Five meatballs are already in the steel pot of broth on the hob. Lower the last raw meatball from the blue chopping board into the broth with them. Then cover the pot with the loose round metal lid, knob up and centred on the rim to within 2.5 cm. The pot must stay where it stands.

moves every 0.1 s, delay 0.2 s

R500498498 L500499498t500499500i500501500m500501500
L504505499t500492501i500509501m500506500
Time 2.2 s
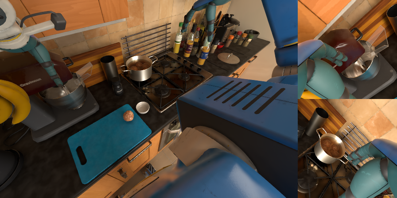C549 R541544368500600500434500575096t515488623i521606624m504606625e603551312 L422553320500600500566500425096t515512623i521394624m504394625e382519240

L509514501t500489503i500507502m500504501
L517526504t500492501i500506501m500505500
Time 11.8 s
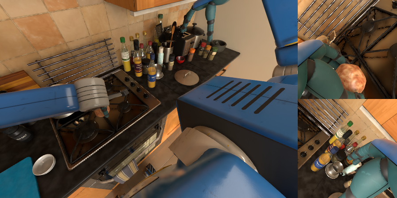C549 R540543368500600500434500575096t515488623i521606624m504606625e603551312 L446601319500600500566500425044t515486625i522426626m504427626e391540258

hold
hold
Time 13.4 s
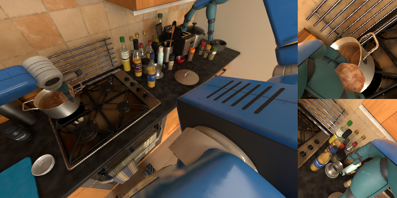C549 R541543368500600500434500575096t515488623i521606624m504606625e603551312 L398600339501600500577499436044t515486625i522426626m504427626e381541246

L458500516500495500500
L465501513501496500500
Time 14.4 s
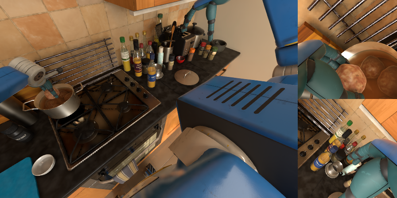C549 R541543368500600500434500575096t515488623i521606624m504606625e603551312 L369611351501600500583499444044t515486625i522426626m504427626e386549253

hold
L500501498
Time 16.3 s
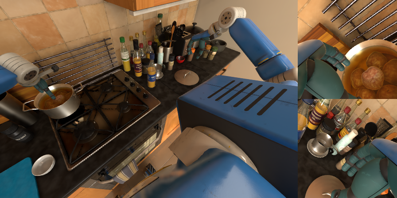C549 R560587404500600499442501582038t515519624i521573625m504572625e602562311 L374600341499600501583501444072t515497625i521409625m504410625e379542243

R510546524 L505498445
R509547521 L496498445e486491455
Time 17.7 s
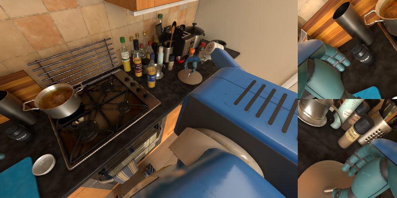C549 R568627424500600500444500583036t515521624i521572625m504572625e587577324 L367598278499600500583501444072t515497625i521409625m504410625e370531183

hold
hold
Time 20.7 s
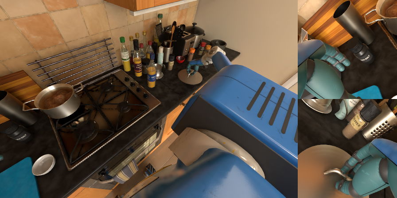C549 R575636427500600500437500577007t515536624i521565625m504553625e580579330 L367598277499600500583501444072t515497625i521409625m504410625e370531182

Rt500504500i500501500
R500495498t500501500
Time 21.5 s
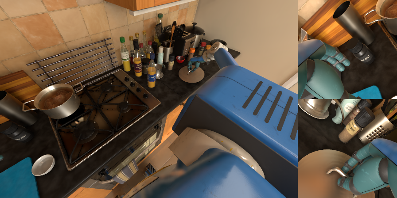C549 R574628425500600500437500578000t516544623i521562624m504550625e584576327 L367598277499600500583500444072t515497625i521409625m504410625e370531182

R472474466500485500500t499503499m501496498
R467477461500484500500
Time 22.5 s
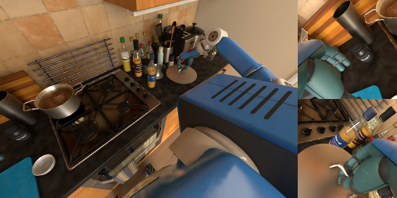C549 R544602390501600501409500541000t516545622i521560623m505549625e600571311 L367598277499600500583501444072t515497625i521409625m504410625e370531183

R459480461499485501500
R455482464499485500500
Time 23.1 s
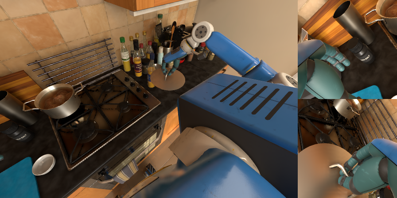C549 R518591368501600501401501511000t516545622i521560623m505549625e599566314 L367598278499600500583501444072t515497625i521409625m504410625e370531183

R443498489
R442499492500502501500
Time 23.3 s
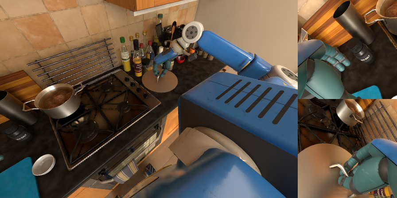C549 R507590363501600500400501508000t516545622i521560623m504549625e597562319 L367598278499600500583501444072t515497625i521409625m504410625e370531183

R442500494t498503499e462496535
R442501495500502502500e455517534
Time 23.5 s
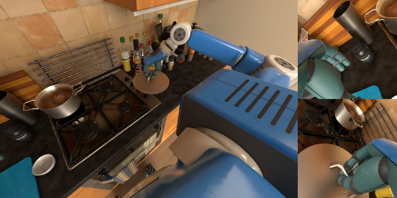C549 R496590361501600500400501508000t516545622i521560623m504549625e592557326 L367598278499600500583501444072t515497625i521409625m504410625e370531183

R441501494500502502500
R440501493
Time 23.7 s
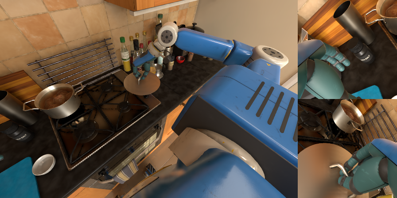C549 R484591360502600500400502510000t516545622i521560623m504549625e585554333 L367598278499600500583501444072t515497625i521409625m504410625e370531183

R440500493501501501500
R440500493501502501500
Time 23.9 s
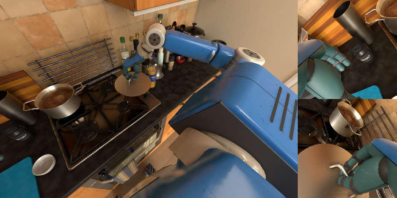C549 R473592359501600499401501511000t516545623i521560623m504549625e575560339 L367598278499600500583501444072t515497625i521409625m504410625e371531183

R441500494
R441500494
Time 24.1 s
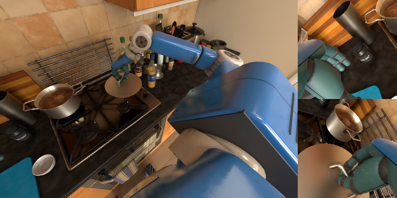C549 R461593358501600499401501512000t516545623i521560623m504549625e563564344 L367598277499600500583501444072t515497625i521409625m504410625e371531182

R441501493501501501500
R441501493501502501500t497503499
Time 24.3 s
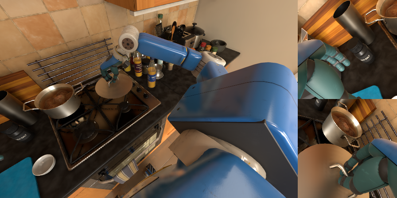C549 R449593357501600500401501513000t516545623i521560623m504549625e552567348 L367598277499600500583501444072t515497625i521409625m504410625e371531182

R442501493
R441500494501502501500
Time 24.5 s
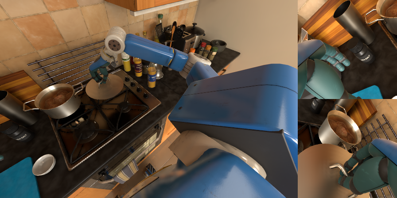C549 R437594355501600500401501513000t516545623i521560623m504549625e540569350 L367598277499600500583501444072t515497625i521409625m504410625e371531183

R442501494t498503499i500498500m500495498
R442501494
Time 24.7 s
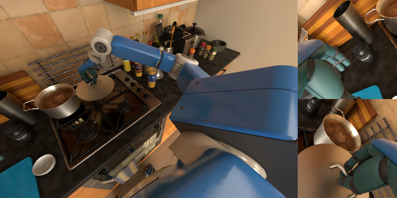C549 R425595354501600500401501515000t515545623i521560623m504549625e528570350 L367598277499600500583501444072t515497625i521409625m504410625e371531182

R442501493501501501500
R441500493501502501500t498504498
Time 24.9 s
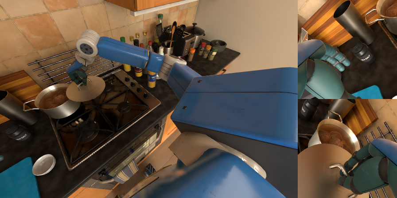C549 R413595353500600500401501516000t515545623i521560623m504549625e517570349 L367598277499600500583501444072t515497625i521409625m504410625e371531182

R442500494
R446501494501502501500
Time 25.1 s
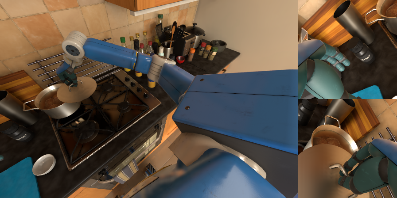C549 R401596352501600500401501516000t515544623i521559624m504548625e506569346 L367598277499600500583500444072t515497625i521409625m504410625e371531182

R454500495
R463500496 L502498499
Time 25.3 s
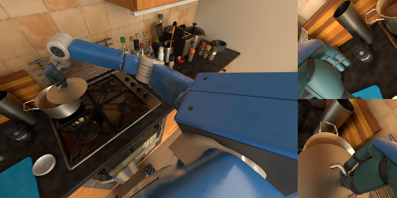C549 R390597351501600500402501517000t515544623i521559624m504548625e494566342 L367598277499600500583500444072t515497625i521409625m504410625e371531182

R473499497
R482499498
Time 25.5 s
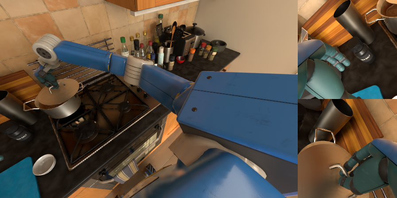C549 R380597350501600500402501518000t515545623i521559624m504548625e485563336 L368598277500600500583500444072t515497625i521409625m504410625e372531183

R492498499
hold
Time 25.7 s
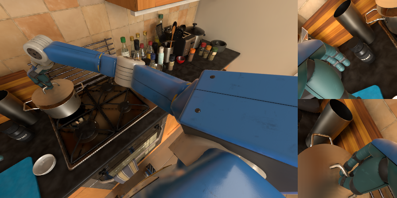C549 R373598349501600500402501519000t515545623i521559624m504548625e478561332 L368598277500600500583500444072t515497625i521409625m504410625e372531183

Ri500498499m501495497
hold
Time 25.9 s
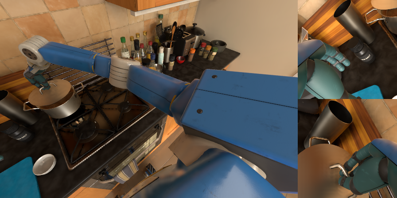C549 R371598349500600500402500519000t515545623i521559624m504548625e476560330 L368598277500600500583500444072t515497625i521409625m504410625e372531183

R502497500500501500500
hold
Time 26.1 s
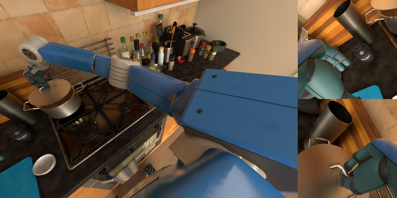C549 R370598349500600500402500519000t515545623i521559624m504548625e476560330 L368598277500600500583500444072t515497625i521409625m504410625e372531183

R502499499
R503504499t499505499m500497499
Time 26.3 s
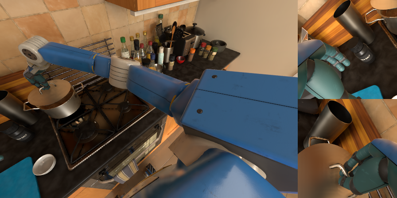C549 R370598349500600500402500519000t515544623i521558623m504548625e475560329 L368598277500600500583500444072t515497625i521409625m504410625e371531183

R504509500
R504511501
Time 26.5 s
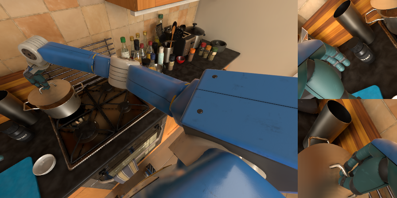C549 R370598350500600500402500519000t515544623i521558623m504548625e475560329 L368598277500600500583500444072t515497625i521409625m504410625e372531183

R504510500
R503508499i500498500m501495497
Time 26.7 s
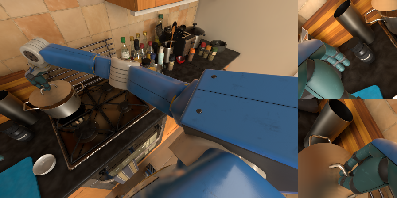C549 R371600350500600500402500519000t515545623i521559623m504549625e476561329 L368598277500600500583500444072t515497625i521409625m504410625e372531183

R503506499
hold
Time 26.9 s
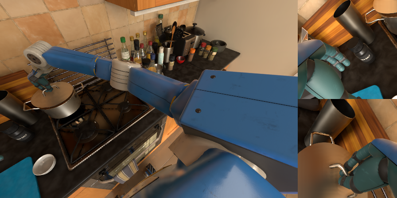C549 R371603350500600500402500519000t515545623i521559623m503549626e476562329 L368598277500600500583500444072t515497625i521409625m504410625e371531183

R502500500t501507497i500497499m501496498
hold
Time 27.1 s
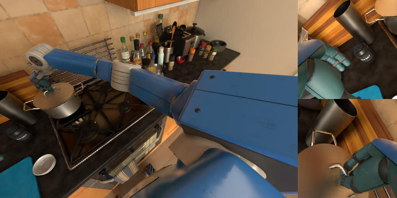C549 R371605350500600500402500519000t515545623i521558624m504548625e476563329 L368598277500600500583500444072t515497625i521409625m504410625e371531183

R502498500499500500500i500499500
hold
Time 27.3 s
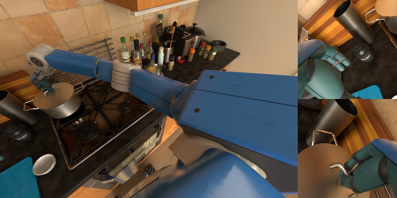C549 R371605350500600500402500519000t516546623i521558624m504547625e476564329 L368598277500600500583501444072t515497625i521409625m504410625e371531183

Rt500504498m500498499
R501499499t499498500i500502501m499505500
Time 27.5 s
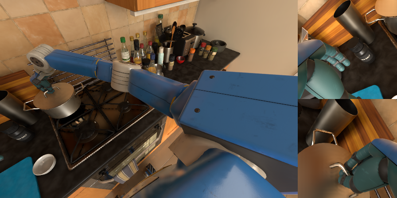C549 R371605350500600500402500519000t517546623i521558624m505547625e476564329 L368598277500600500583501444072t515497625i521409625m504410625e371531183

Rt499493501i500505501m500508500
Rt499485502i500513501m500513501
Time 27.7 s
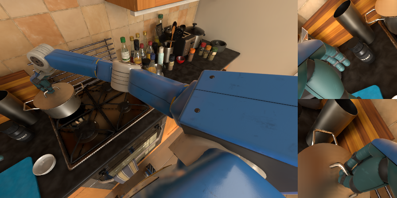C549 R371605350500600500402500519000t517546623i521558624m505547625e476563329 L368598277500600500583500444072t515497625i521409625m504410625e371531183

Rt499485502i500509501m500513501
Ri500502501
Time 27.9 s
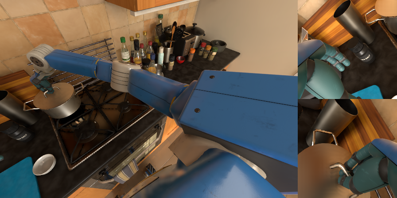C549 R371605350500600500402500519000t516544623i521560625m504551624e476563329 L368598277500600500583500444072t515497625i521409625m504410625e371531183

Ri500496500
R503498500
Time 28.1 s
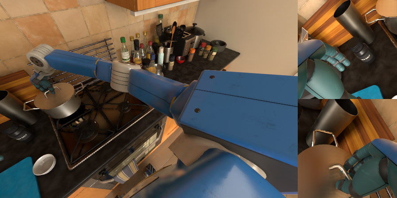C549 R371605350500600500402500519015t516534624i521568625m504560625e476563329 L368598277500600500583500444072t515497625i521409625m504410625e371531183

hold
R502492500t500490500i500509500m500510500
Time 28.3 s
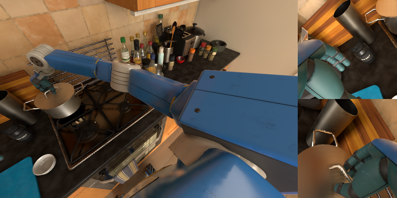C549 R371605350500600500402500519020t515530625i521567626m504564625e476563329 L368598277500600500583500444072t515497625i521409625m504410625e371531183

R502482499
R505469498
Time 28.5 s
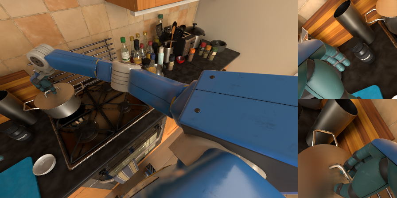C549 R371605350500600500402500519020t515530625i521565625m504564625e476563329 L368598277500600500583500444072t515497625i521409625m504410625e371531183

R511460496t500496500m500503500e507484510
R523460492e519490519
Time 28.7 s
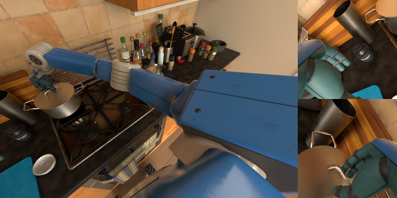C549 R371602350500600500402500519033t515523625i521571625m504571625e476562329 L368598277500600500583500444072t515497625i521409625m504410625e371531183

R538471486e532501526
R548482482
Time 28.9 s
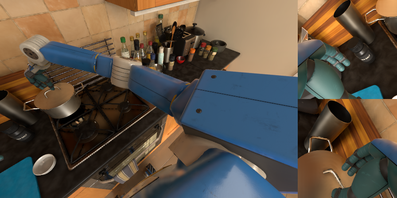C549 R373595349500600500402500519039t515520625i521574625m504574625e478560332 L368598277500600500583500444072t515497625i521409625m504410625e372531183

R550486481
R545489483
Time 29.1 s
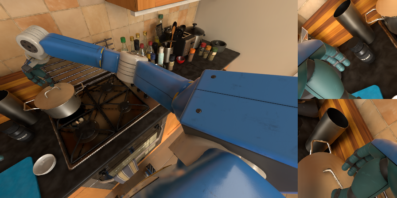C549 R379589347500600500402500519040t515519625i521574625m504574626e484559337 L368598277500600500583500444072t515497625i521409625m504410625e372531183

R538491485
R528492488
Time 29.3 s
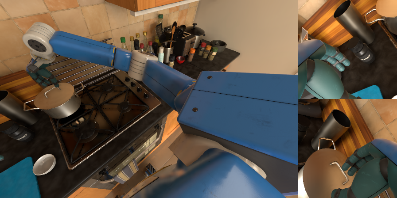C549 R389586343500600500402500520040t515519625i521574625m504574626e492562342 L368598277500600500583500444072t515497625i521409625m504410625e371531183

R520495492
R512497496
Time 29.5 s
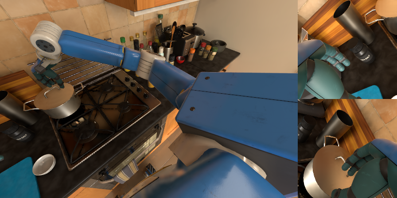C549 R396584340499600500402499520040t515519625i521574625m504574626e498563345 L367598277500600500583501444072t515497625i521409625m504410625e371531183

R506498498
hold
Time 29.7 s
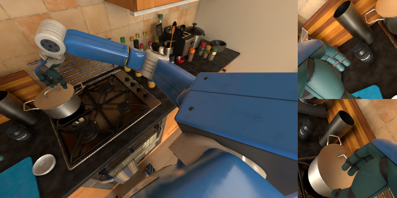C549 R400583338500600500402500519040t515519625i521574625m504574626e502564346 L367598277500600500583501444072t515497625i521409625m504410625e371531183

hold
hold
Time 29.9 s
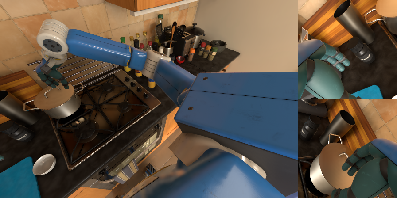C549 R402583337500600500402500520040t515519625i521574625m504574626e503564346 L367598277500600500583500444072t515497625i521409625m504410625e371531183

hold
hold
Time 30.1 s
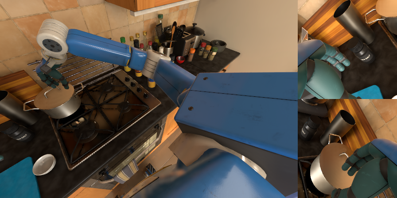C549 R402583337500600500402500520040t515519625i521574625m504574626e503564346 L367598277500600500583500444072t515497625i521409625m504410625e371531183

R502499501
hold
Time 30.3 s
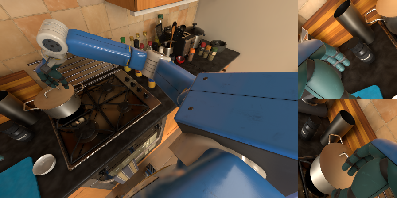C549 R402583337500600500402500519040t515519625i521574625m504574626e503564346 L367598277500600500583500444072t515497625i521409625m504410625e371531183

R502499501
hold
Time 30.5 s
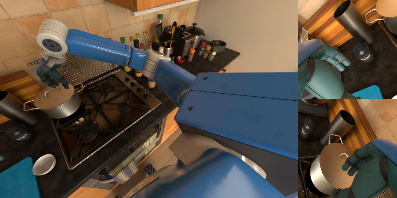C549 R402583337500600500402500519040t515519625i521574625m504574626e503564346 L367598277500600500583500444072t515497625i521409625m504410625e371531183

hold
hold
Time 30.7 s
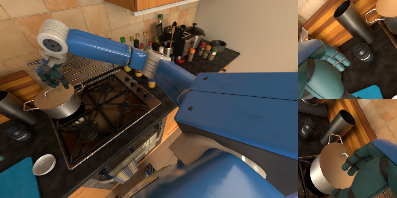C549 R402583338500600500402500519040t515519625i521574625m504574626e503564346 L367598277500600500583500444072t515497625i521409625m504410625e371531183

hold
hold
